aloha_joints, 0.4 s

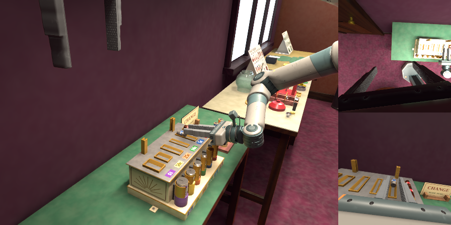R joints 53 33 -102 115 -29 -98 -74, 640 -171 169, 96 -19 -20, -19 -98 0, 32. L joints 121 38 -101 63 -72 108 -155, 686 375 585, 0 0 -100, 0 -100 0, 128. Torso joints 871. Base. Camera 431 725 673, 29 -86 -43, -94 -33 4
[2.107, 0.669, -1.767, 1.097, -1.261, 1.884, -2.706, 1.00, 0.924, 0.574, -1.782, 2.000, -0.504, -1.716, -1.300, 0.25, 0.871, 0.000, 0.000, 0.000]

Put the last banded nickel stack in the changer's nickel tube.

[2.107, 0.669, -1.767, 1.097, -1.261, 1.884, -2.706, 1.00, 0.911, 0.560, -1.781, 1.939, -0.507, -1.685, -1.274, 0.20, 0.871, 0.000, 0.000, 0.000]
